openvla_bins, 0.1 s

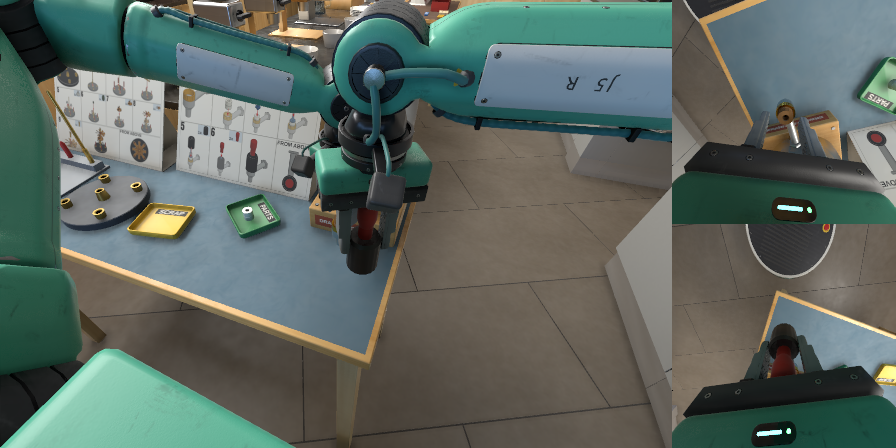R 35 20 389, -1 73 69, -99 11 -13, 40. L 10 -24 564, 1 72 69, -69 -50 53, 43. Camera 508, 0 -73 -69

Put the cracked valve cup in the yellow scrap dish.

128 128 128 128 128 128 73 128 130 130 128 128 128 99
